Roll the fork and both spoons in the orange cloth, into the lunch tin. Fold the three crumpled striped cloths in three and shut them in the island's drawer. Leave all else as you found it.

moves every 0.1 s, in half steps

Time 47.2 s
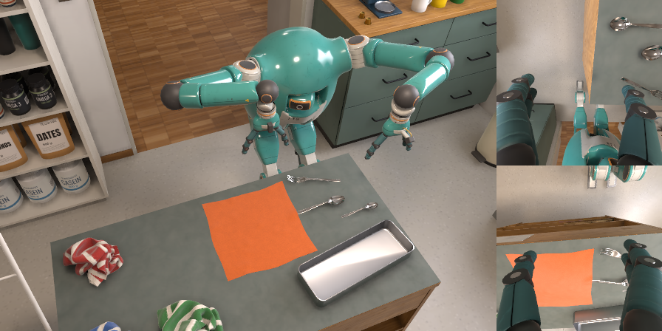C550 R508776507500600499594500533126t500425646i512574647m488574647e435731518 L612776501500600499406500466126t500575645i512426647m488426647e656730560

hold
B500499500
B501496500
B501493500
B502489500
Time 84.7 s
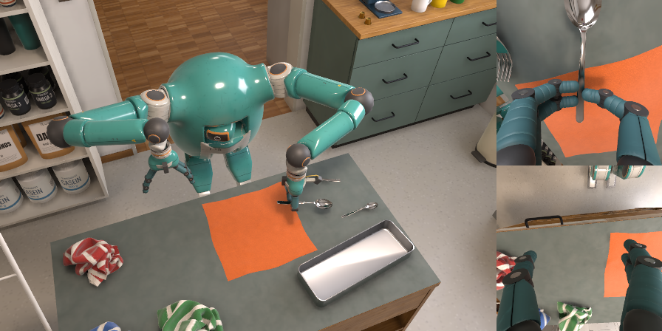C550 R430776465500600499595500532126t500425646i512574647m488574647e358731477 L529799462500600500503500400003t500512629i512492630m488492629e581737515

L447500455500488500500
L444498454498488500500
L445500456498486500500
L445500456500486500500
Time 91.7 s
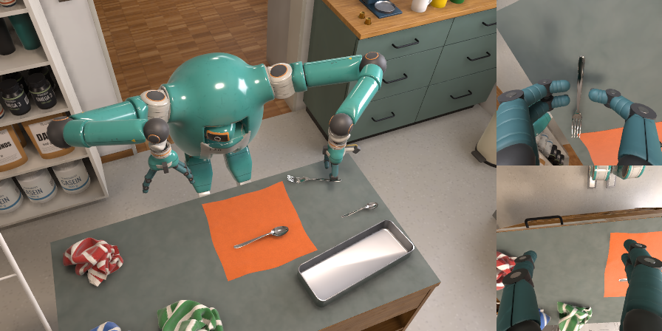C550 R430776465500600499595500532126t500425646i512574647m488574647e358732477 L567801497500600500501500400024t500521630i512480631m488480630e601736563

L500514500
L500528500
L500534500
L500532500
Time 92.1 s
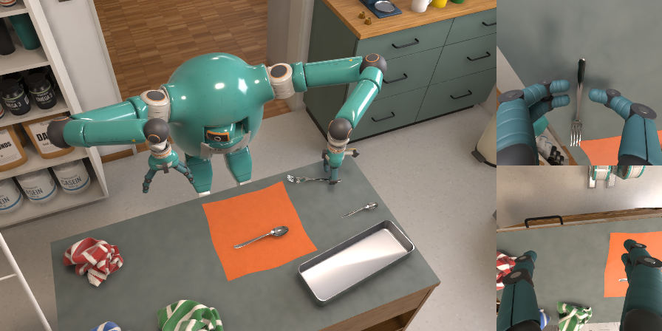C550 R430776465500600499595500532126t500425646i512574647m488574647e358732477 L567808497500600500502500400024t500521630i512480631m488480630e602737562

L500532502
L500530502
L500518500
hold
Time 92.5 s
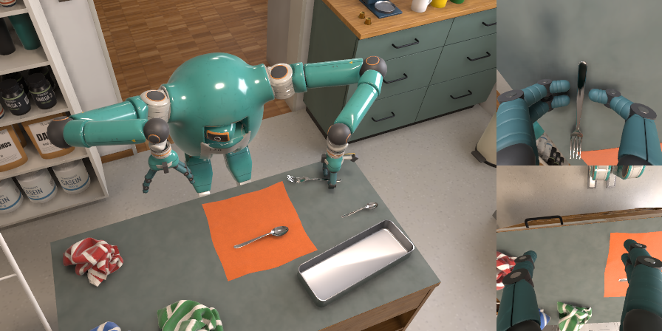C550 R430776465500600499595500532126t500425646i512574647m488574647e358732477 L567812497500600500501500400024t500521630i512480631m488480630e602738562

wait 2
L500500500
hold
L500502500
hold
L500502500
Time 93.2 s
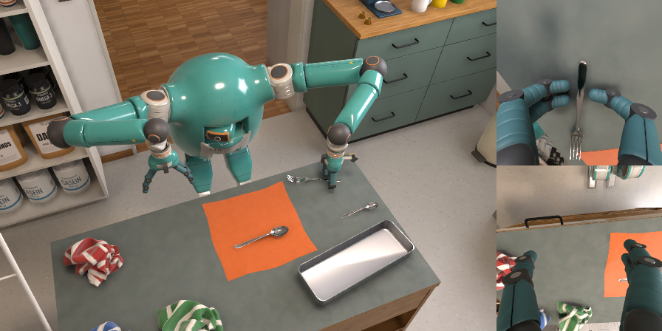C550 R430776465500600499595500532126t500425646i512574647m488574647e358732477 L567812497500600500502500400024t500521630i512480631m488480630e602739562

L500502500
L500504500
hold
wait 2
Lt500495500i500505500m500505500
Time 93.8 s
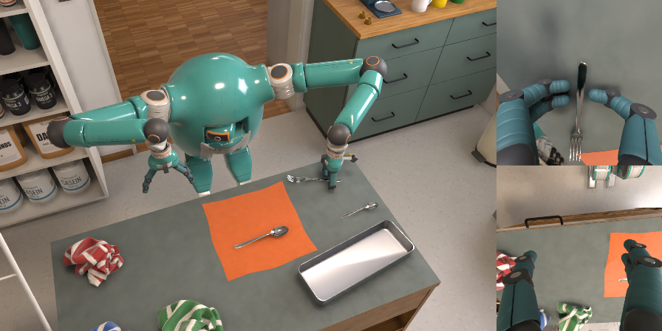C550 R430776465500600499595500532126t500425646i512574647m488574647e358732477 L567813497500600500502500400024t500521629i512480630m488480630e602739562

L500502500
Li500505500
Lt500497500i500505500m500505500
Lt500497500i500505500m500505500
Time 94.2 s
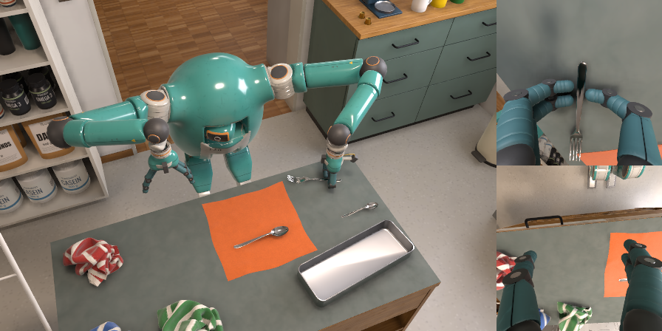C550 R430776465500600499595500532126t500425646i512574647m488574647e358732477 L567813497500600500502500400014t500517629i512486630m488486630e602739562

Li500505500m500505500
Lt500496500i500505500m500505500
Lt500496500i500505500m500505500
Lt500496500i500505500m500505500
Lt500501500i500502500m500499500
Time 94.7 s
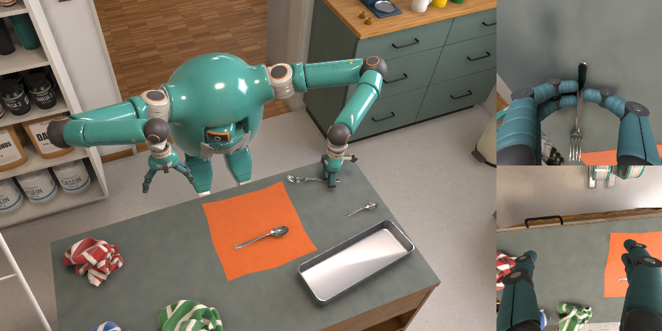C550 R430776465500600499595500532126t500425646i512574647m488574647e358732477 L567812497500600500502500400006t500514630i512491631m488491631e602739562

Lt500499499i500501499m500501499
Lt500497498i500502498m500502498
hold
Lm500503499
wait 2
L500494500
L500488500
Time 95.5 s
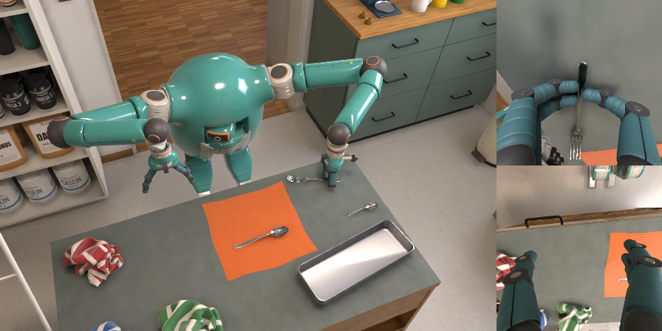C550 R430776465500600499595500532126t500425646i512574647m488574647e358732477 L567812497500600500502500400005t500513629i512491630m488491630e602739562

L500484500t500497499
L498482500
L498484500
L500484500t500496498i500503499m500503499
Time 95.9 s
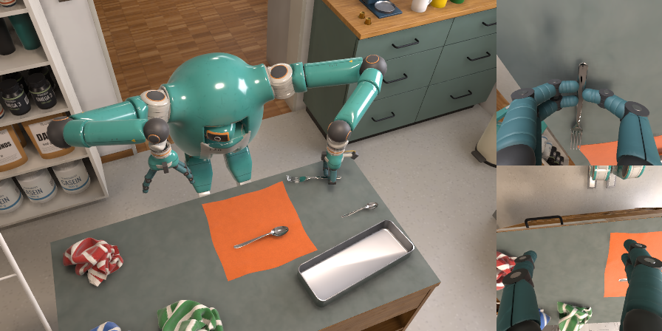C550 R430776465500600499595500532126t500425646i512574647m488574647e358732477 L566808497500600500502500400004t500513629i512491630m488492631e602738562

L500482500
L500482500i500504499m500504498
L500484500t500496498
L500486500
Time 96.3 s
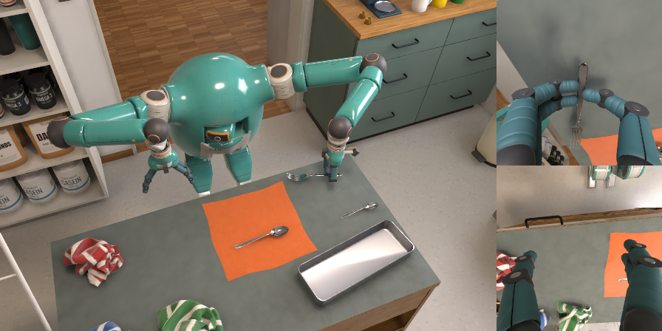C550 R430776465500600499595500532126t500425646i512574647m488574647e358732477 L566805498500600500502500400004t500513630i512492631m488492631e602737563

L500490500t500495497i500504498m500505497
hold
Lt500494496i500505497m500506497
hold
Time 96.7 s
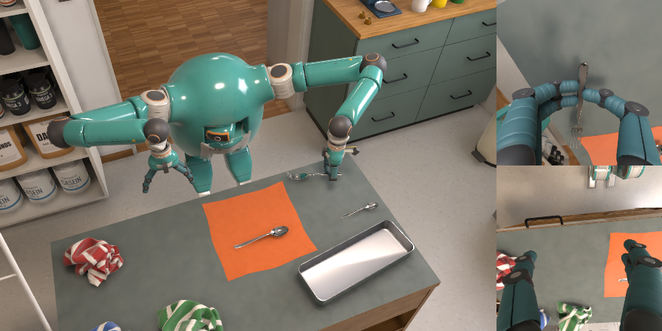C550 R430776465500600499595500532126t500425646i512574647m488574647e358732477 L566804498500600500502500400004t500513630i512492631m488492631e602737563

L498498498
L490484490500496500500
L480472481500494500500
L475474476502494500500
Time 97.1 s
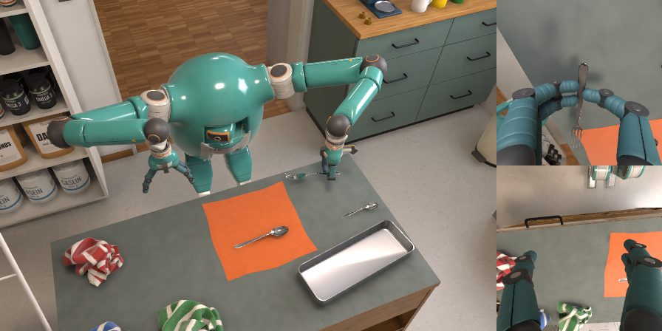C550 R430776465500600499595500532126t500425646i512574647m488574647e358732477 L564800495500600500504500400004t500513630i512492631m488492631e601736560

L472482473502492500500
L467490468500492500500
L465496464498492500500
L460500461500492500500e485498444
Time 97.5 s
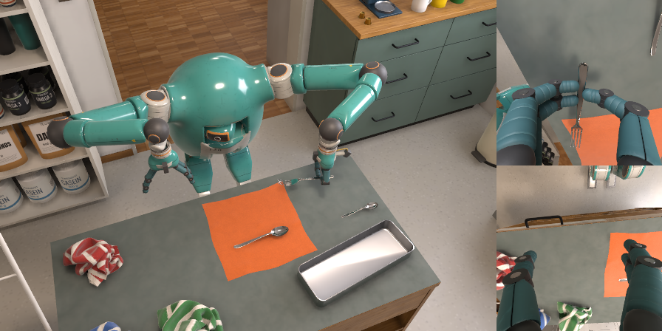C550 R430776465500600499595500532126t500425646i512574647m488574647e358732477 L556798488500600500510500401004t500513630i512492631m488492631e600736550

L457502455500490500500e480494439
L452500452500490500500
L449500449500492500500
L449500447498492500500
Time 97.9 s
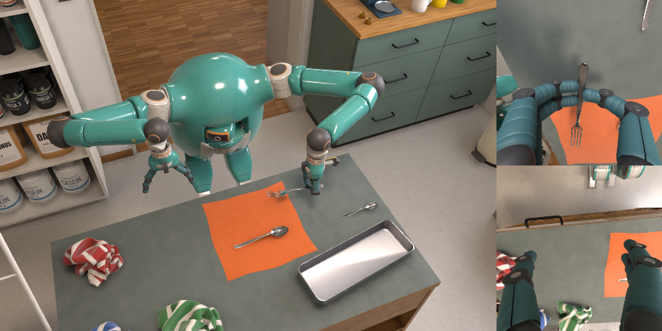C550 R430776465500600499595500532126t500425646i512574647m488574647e358731477 L546798477500600501517500401004t500513630i512492631m488492631e594736536

L449500447498490500500
L447500447500490500500
L447500447500492500500
L449500447498492500500
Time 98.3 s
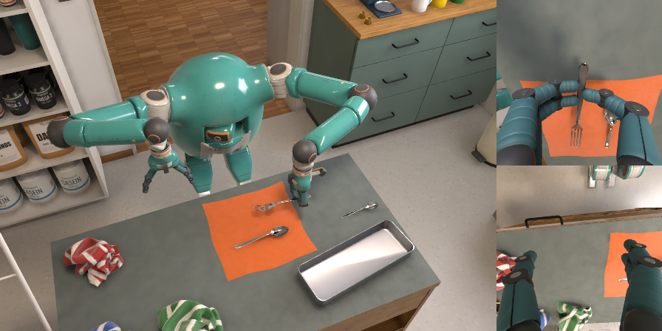C550 R430776465500600499595500532126t500425646i512574647m488574647e358731477 L534798465500600501524501403004t500513630i512492631m488492631e586737521

L451500448498492500500
L452500452498492500500
L455500456498490500500
L457500459500490500500e456496462
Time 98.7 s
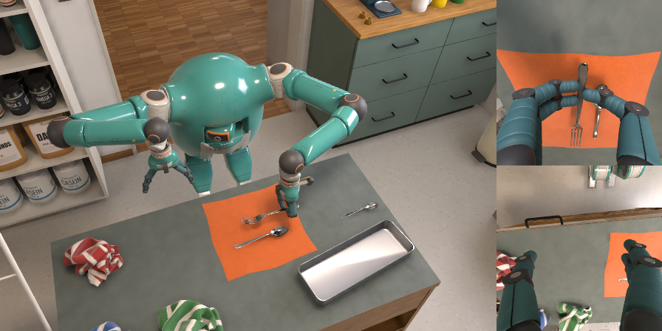C550 R430776465500600499595500532126t500425646i512574647m488574647e358731477 L524798455500600500531500405004t500513630i512492631m488492631e576738510

L463500464500492500500
L468502470498492500500
L473508475498494500500
L478516480498496500500
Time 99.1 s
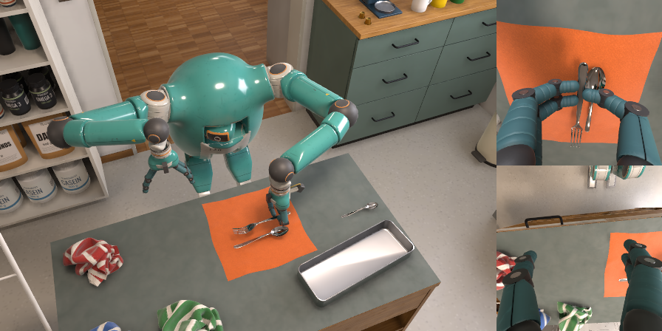C550 R430776465500600499595500532126t500425646i512574647m488574647e358732477 L517799448500600500536500407004t500513630i512492631m488492631e568738504

L483524485
L491526494500498500500
L498526498
L500522500
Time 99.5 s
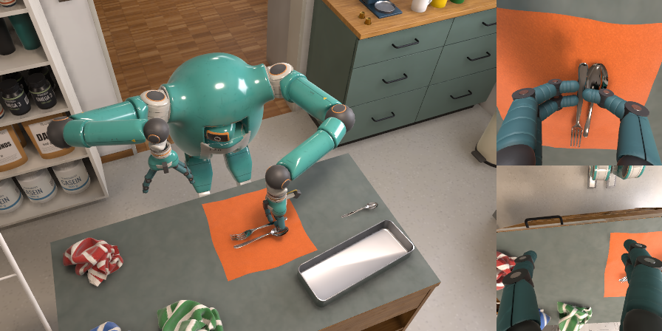C550 R430776465500600499595500532126t500425646i512574647m488574647e358732477 L515805447500600500537500407004t500513630i512492631m488492631e566741502

L500520500
L500512500
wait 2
Lt500495497i500504498m500505497
Lt500498499i500501499m500502499
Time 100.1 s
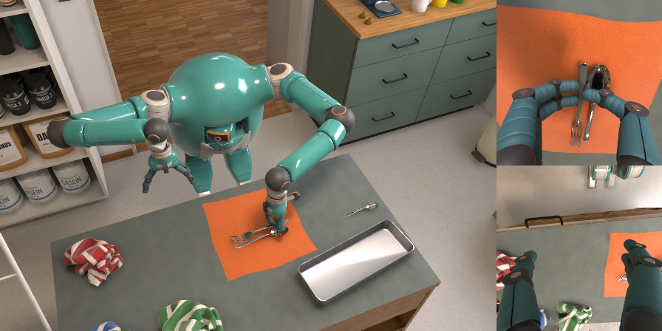C550 R430776465500600499595500532126t500425646i512574647m488574647e358732477 L515807447500600500537500407004t500513630i512492631m488492631e566743501

L500500500t500501500i500499500m500499500
Lt500502500i500498500m500498500
Lt500504500i500496500m500496500
Lt500506500i500492500m500492500
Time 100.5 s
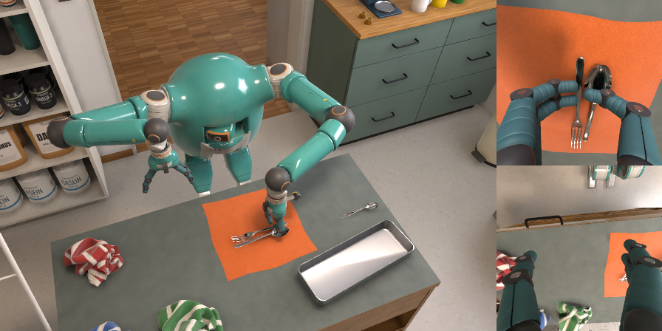C550 R430776465500600499595500532126t500425646i512574647m488574647e358732477 L515807447500600500537500407009t500515630i512489630m488489631e566743501

Lt500507500i500490500m500489500
Lm500492500
hold
Lt500501500
hold
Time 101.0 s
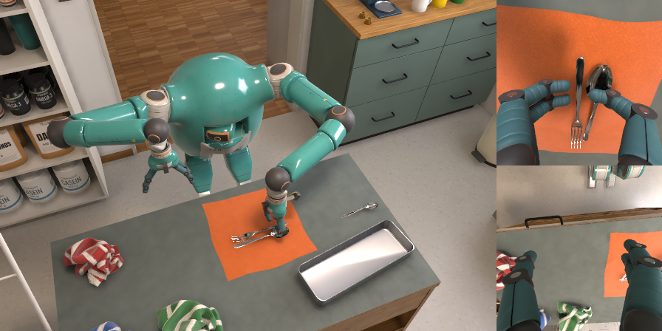C550 R430776465500600499595500532126t500425646i512574647m488574647e358732477 L515807447500600500537500407024t500522630i512480631m488480631e566743501

hold
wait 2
L502482502
L506466501
L517462503
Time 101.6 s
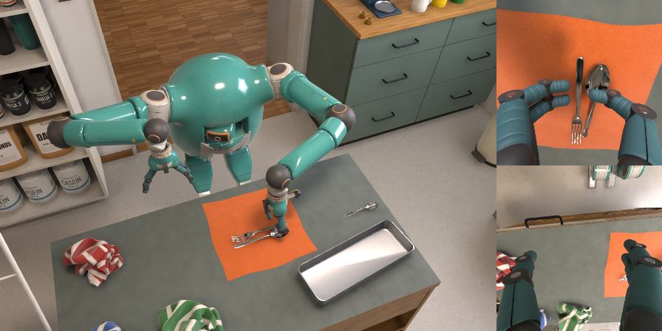C550 R430776465500600499595500532126t500425646i512574647m488574647e358732477 L516803447500600500537500407024t500522630i512480631m488480631e566741502

L534470506
L563478512
L591484517
L600490519502502500500
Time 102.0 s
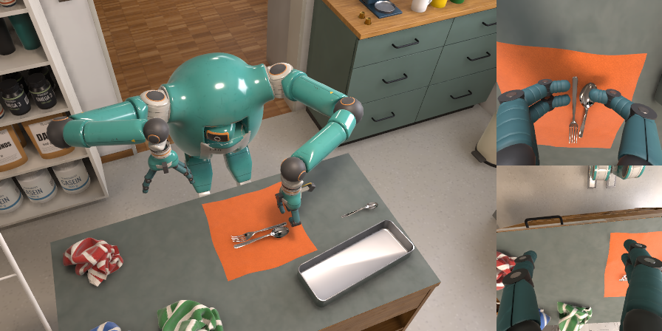C550 R430776465500600499595500532126t500425646i512574647m488574647e358732477 L529798449500600500537500407024t500522630i512480631m488480631e575739509

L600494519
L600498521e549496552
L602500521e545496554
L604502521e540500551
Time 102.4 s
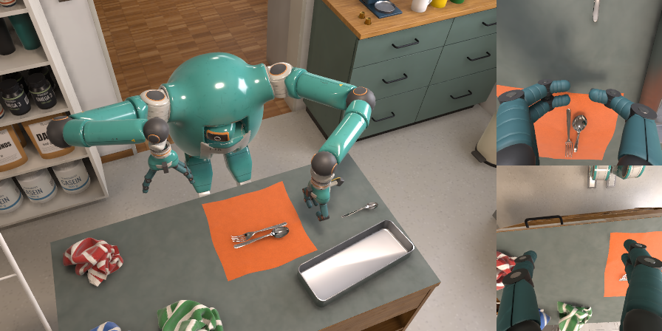C550 R430776465500600499595500532126t500425646i512574647m488574647e358731477 L551797454500600500536500407024t500522630i512480631m488480631e586738520

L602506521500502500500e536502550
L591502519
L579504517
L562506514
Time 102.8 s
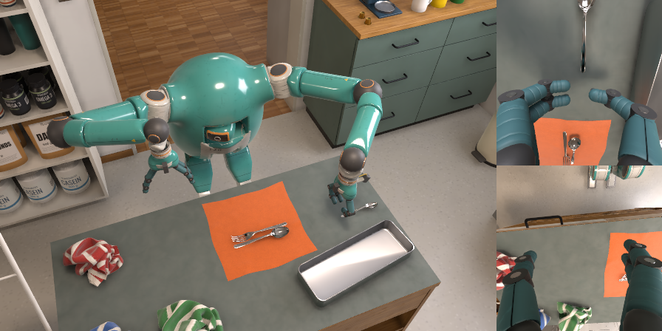C550 R430776465500600499595500532126t500425646i512574647m488574647e358731477 L571798458500600500535500406024t500522630i512480631m488480631e592739530

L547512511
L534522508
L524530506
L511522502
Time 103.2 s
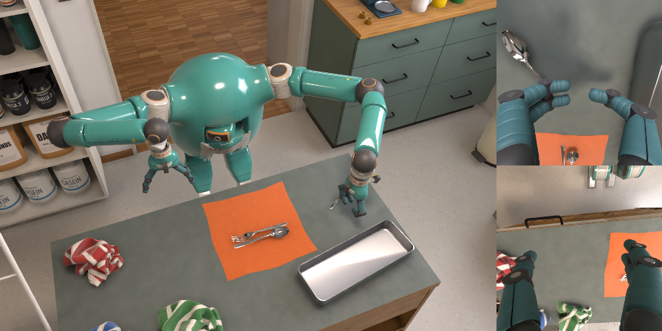C550 R430776465500600499595500532126t500425646i512574647m488574647e358731477 L580803461500600500535500406024t500522630i512480631m488480631e595741534

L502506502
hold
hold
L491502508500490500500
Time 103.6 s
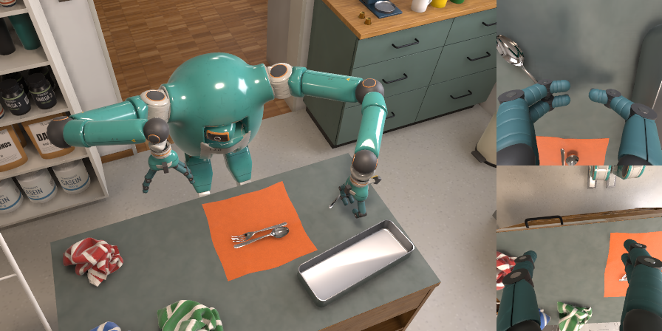C550 R430776465500600499595500532126t500425646i512574647m488574647e358731477 L580804461500600500535500406024t500522630i512480631m488480631e595741534

L483504518500478500500
L480504524500472500500
L480502524500472500500
L480502524500472502500
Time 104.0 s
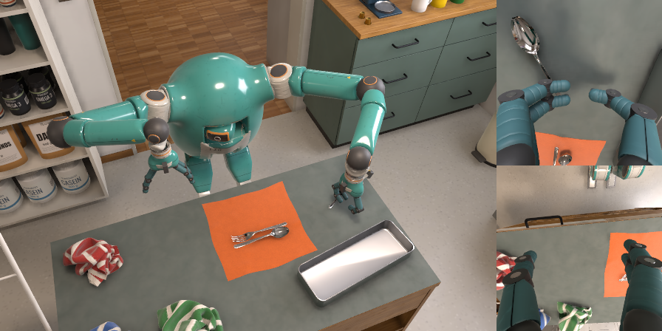C550 R430776465500600499595500532126t500425646i512574647m488574647e358731477 L576804465501600500552500415024t500522630i512480631m488480631e596741537

L480502524500472502500
L482504524500472500500
L480504522500472500500
L480504522500472500500
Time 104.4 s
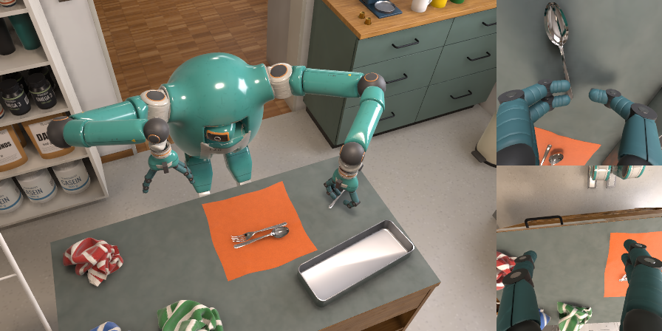C550 R430776465500600499595500532126t500425646i512574647m488574647e358731477 L572805470500600500569500428024t500522630i512480631m488480631e597740540

L482502522500476500500
L489502514502484502500
hold
L500500500500500500500
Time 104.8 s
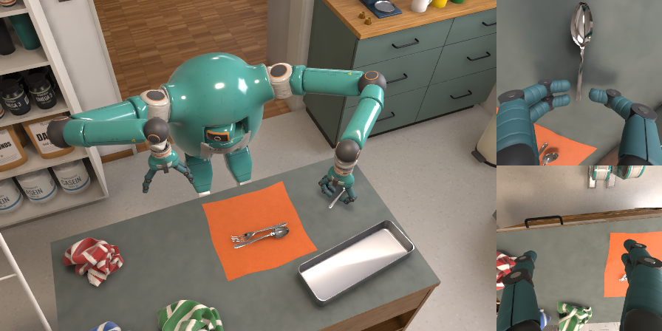C550 R430776465500600499595500532126t500425646i512574647m488574647e358731477 L569805473500600500578500437024t500522630i512480631m488480631e598740542

hold
hold
L498512498
L497526496
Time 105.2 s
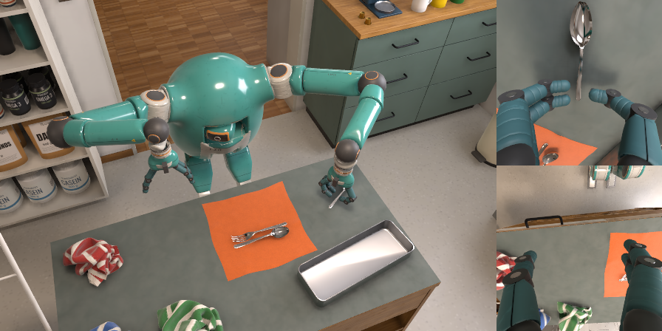C550 R430776465500600499595500532126t500425646i512574647m488574647e358731477 L569806473500600500577500437024t500522630i512480631m488480631e598740542

L497532496
L497528496e499506494
L498518498e497498493
Le500498500
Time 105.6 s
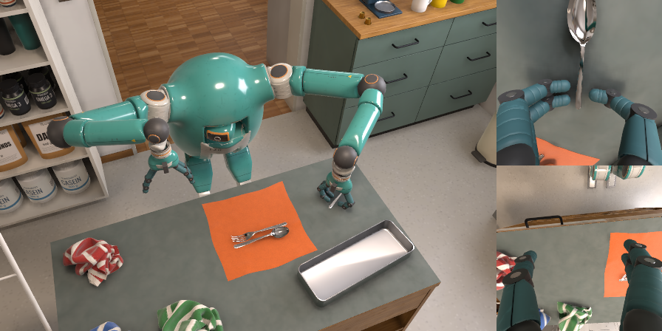C550 R430776465500600499595500532126t500425646i512574647m488574647e358731477 L568812472500600500577500436024t500522630i512480631m488480631e598741540

hold
hold
hold
L500502500
hold
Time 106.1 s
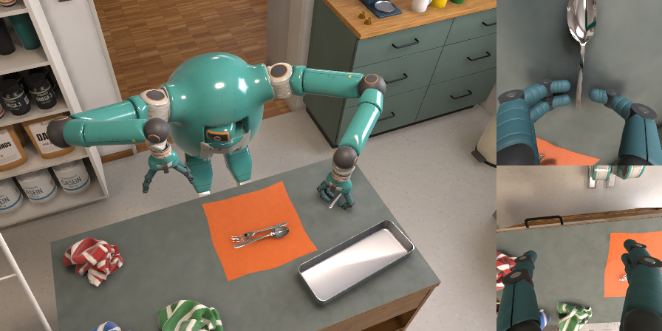C550 R430776465500600499595500532126t500425646i512574647m488574647e358731477 L568812472500600500577500436024t500522630i512480631m488480631e598741540

L500502500
L500502500
L500504500
hold
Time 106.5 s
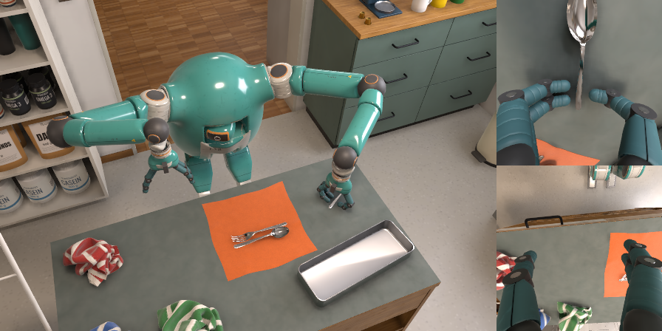C550 R430776465500600499595500532126t500425646i512574647m488574647e358731477 L568813472500600500577500436024t500522629i512480630m488480630e598742540

L500504500
Lm500499500
Lt500499500
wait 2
Lt500495500i500505500m500505500
L498502500
hold
L500502500t500497500i500505500m500505500
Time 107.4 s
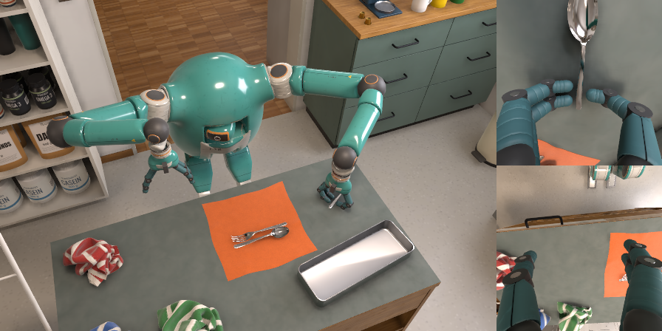C550 R430776465500600499595500532126t500425646i512574647m488574647e358731477 L568813472500600500577500436016t500517629i512484630m488484630e598742540

Li500505500m500505500
Lt500497500i500505500m500505500
Lt500497500i500505500m500505500
Lt500496500i500505500m500505500
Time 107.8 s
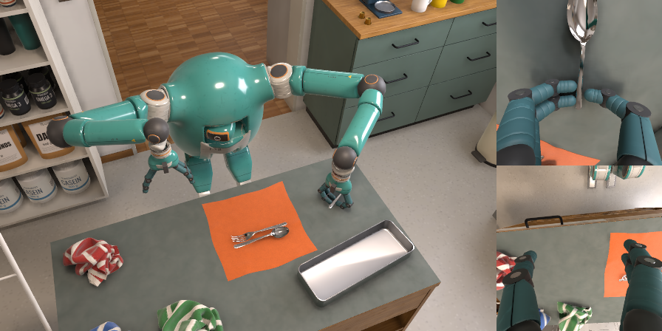C550 R430776465500600499595500532126t500425646i512574647m488574647e358731477 L568813472500600500577500436008t500514629i512490630m488490630e598742540

Lt500496500i500505500m500505500
Lt500496500i500505500m500505500
Lt500500499i500501500m500500499
Lt500498498i500501498m500501498
Li500502498
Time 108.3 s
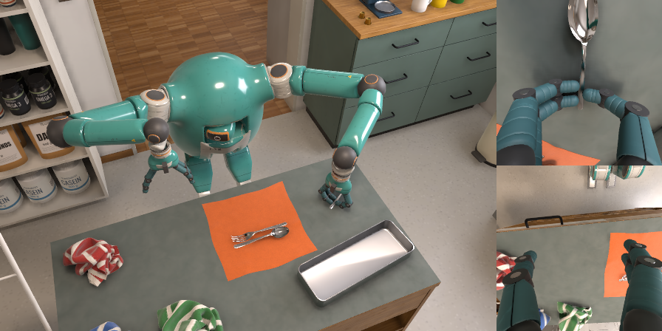C550 R430776465500600499595500532126t500425646i512574647m488574647e358731477 L568813472500600500577500436004t500513629i512492631m488492630e598742540

Lt500497499m500502500
Lm500502500
hold
Li500503499
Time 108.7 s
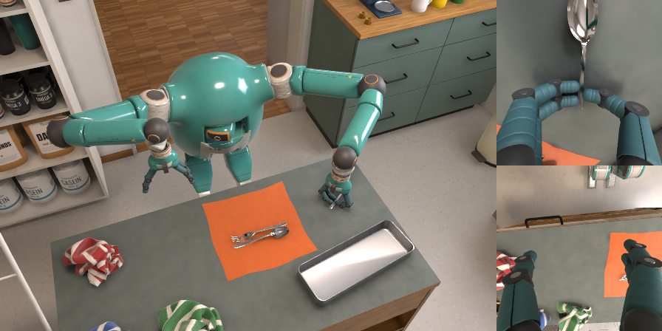C550 R430776465500600499595500532126t500425646i512574647m488574647e358731477 L568813472500600500577500436003t500513629i512492630m488492630e598742540

hold
hold
L500494500
L500488500
